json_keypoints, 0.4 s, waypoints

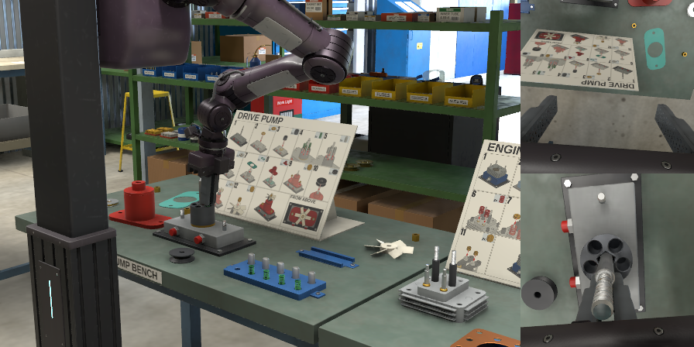R 257 -24 108, 0 14 -99, 100 0 0, 10. L 505 91 550, 0 0 -100, 0 100 0, 110. Base. Camera -911 -1269 574, 72 66 -23, 68 -74 -1
{"right": {"points": [256.3, -40.8, 227.2, 241.3, -23.9, 108.4, 271.7, -24.0, 108.5]}, "left": {"points": [505.1, 90.4, 669.9, 504.9, 155.5, 549.9, 504.9, 25.5, 549.8]}, "base": [0.0, 0.0, 0.000]}

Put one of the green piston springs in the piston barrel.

{"right": {"points": [256.1, -40.7, 224.0, 246.5, -23.7, 105.2, 266.5, -23.7, 105.2]}, "left": {"points": [504.7, 90.4, 669.9, 504.6, 155.6, 550.0, 504.6, 25.6, 549.8]}, "base": [-0.1, 0.0, 0.000]}
